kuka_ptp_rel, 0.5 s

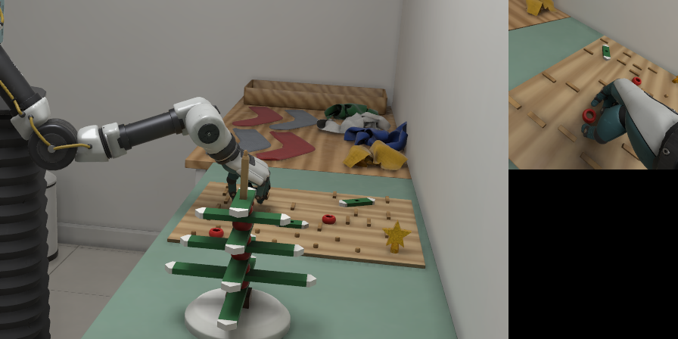R joints 31 4 81 18 -69 11, 618 -203 26, 3 34 -94, 100 -10 0, 24, tips 15 20 124, 15 74 125, 6 43 74, -10 40 66, -21 39 60. Torso joints 304. Base. Camera 299 -1671 513, 21 94 -27, 98 -20 5

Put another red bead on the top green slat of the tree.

PTP_REL {A1 -0.06, A2 0.07, A3 -0.07, A4 0.08, A5 0.12, A6 -0.05}
GRIP(17.8)
SET_thumb({thumb_x -0.1, thumb_y 3.5, thumb_z 0.1})
SET_index({index_x 0.4, index_y -3.1, index_z 0.1})
